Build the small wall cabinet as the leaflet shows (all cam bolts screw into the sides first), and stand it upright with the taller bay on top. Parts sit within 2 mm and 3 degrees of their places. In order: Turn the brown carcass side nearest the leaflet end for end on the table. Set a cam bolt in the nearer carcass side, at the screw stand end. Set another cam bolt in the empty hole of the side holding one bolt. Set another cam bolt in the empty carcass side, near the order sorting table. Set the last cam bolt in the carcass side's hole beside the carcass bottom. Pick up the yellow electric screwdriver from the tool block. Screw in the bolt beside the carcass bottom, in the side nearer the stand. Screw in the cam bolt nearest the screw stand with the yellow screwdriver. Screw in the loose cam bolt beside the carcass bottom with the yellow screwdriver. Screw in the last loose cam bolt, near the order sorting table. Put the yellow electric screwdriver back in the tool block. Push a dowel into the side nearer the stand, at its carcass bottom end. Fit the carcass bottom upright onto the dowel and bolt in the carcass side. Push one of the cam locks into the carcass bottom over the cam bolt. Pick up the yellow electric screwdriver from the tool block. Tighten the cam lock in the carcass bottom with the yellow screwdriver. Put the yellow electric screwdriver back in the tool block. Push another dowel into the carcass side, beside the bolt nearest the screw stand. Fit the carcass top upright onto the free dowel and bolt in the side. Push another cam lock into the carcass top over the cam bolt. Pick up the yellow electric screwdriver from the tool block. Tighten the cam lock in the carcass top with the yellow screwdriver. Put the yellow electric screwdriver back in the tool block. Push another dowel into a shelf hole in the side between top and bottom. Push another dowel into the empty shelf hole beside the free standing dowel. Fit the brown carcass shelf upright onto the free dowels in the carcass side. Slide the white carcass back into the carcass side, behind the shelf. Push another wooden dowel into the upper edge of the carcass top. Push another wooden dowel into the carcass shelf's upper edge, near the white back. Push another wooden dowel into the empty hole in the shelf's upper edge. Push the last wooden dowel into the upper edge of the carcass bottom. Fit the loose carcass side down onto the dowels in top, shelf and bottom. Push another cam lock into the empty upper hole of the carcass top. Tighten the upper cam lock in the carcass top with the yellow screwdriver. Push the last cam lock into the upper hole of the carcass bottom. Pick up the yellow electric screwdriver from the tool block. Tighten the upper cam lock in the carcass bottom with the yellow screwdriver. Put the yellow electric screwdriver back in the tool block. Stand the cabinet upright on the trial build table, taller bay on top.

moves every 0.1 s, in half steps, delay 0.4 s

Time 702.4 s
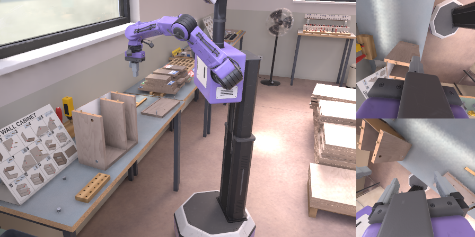C525 R439624701487591460461532586094e511572773 L447624656499600500592501462000e509553601

R503498501 B500500435
R505498503 B500500430
B500500426
B500500422
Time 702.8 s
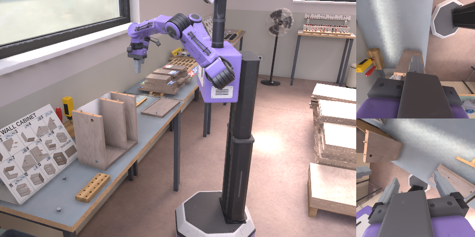C525 R446625719481591463474532591094e528572779 L448625673499600500586500449000e502553609

L500500500 B500500419
B500500416
B500500414
B500500412
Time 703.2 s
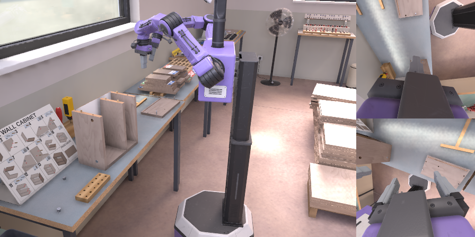C525 R462624742474591467493532594094e553573785 L454624697499600500574500433000e494553622

B500500411
B500500411
B500500412
B500500412
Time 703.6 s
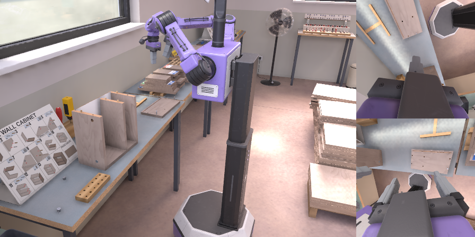C525 R486624764467591474516532593094e584573784 L468624723499600500556500417000e489553640

R502500499 B500500413
B500500416
B500500419
B500500422
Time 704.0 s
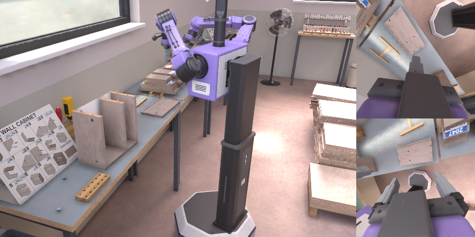C525 R516624781461591484539532586094e616573775 L488624745499600500533500406000e487553660

R497498499 B500500426
B500500431
B500500436
R497500499 B500500441
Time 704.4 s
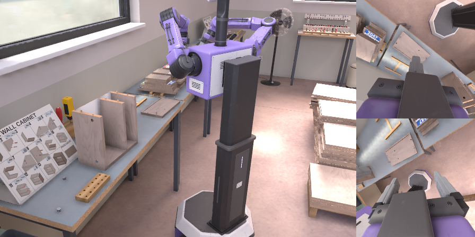C525 R547625789459591493558532575094e643573760 L511624761499600500509500400000e491553679

B500500447
L497500499 B500500453
B500500459
B500500466
